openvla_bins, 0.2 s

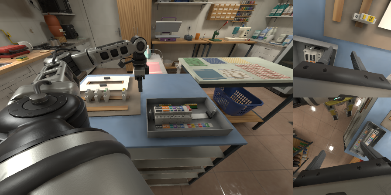R 206 -40 22, 0 78 63, -67 -47 58, 110. L -34 -61 543, 0 77 63, -5 -63 77, 57. Base. Head 48 39. Camera 426, 0 -78 -63

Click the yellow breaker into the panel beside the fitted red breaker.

128 128 128 128 128 128 255 95 121 141 128 128 128 134 128 128 128 128 128
